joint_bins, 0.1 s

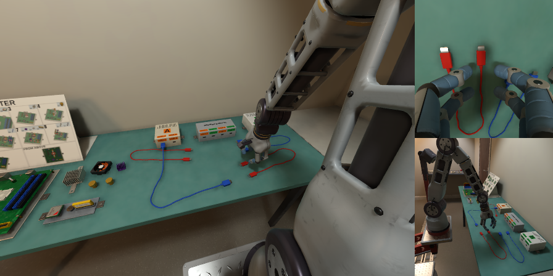R joints 16 11 141 1 14 -30, 686 -110 65, 23 -6 -97, 95 22 21, 30, tips 19 -23 147, 18 23 146, -18 23 147, -18 -23 147. Torso joints 332. Base. Head -13 40. Camera 319 171 514, 75 -18 -64, -23 -97 0

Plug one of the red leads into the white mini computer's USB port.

128 128 128 129 128 127 61 128 128 128 128 128 128 128 128 128 128 128 128 128 128 128 128 128 128
